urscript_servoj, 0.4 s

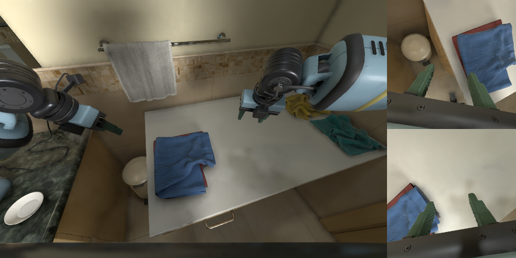R joints 135 42 -104 110 -98 81 -98, 542 -207 1024, 36 -9 -93, -24 -97 0, 60. L joints 78 56 -31 125 76 -100 36, 473 268 1035, 38 -22 -90, -33 -94 9, 61. Torso joints 422. Base. Head 0 46. Camera 186 0 1331, 70 0 -72, 0 -100 0
servoj([2.3496, 0.7397, -1.8107, 1.9219, -1.7183, 1.4177, -1.7128]) # right
rq_move(115) # right
servoj([1.3660, 0.9739, -0.5476, 2.1896, 1.3233, -1.7396, 0.6322]) # left
rq_move(114) # left
set_torso([0.422])
set_base([0.000, 0.000, 0.0000])
set_head([-0.0009, 0.8011])

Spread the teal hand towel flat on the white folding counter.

servoj([2.3502, 0.7409, -1.8100, 1.9229, -1.7180, 1.4186, -1.7122]) # right
servoj([1.3674, 0.9715, -0.5488, 2.1883, 1.3228, -1.7409, 0.6319]) # left
set_base([0.003, -0.011, 0.0000])
set_head([-0.0009, 0.8021])
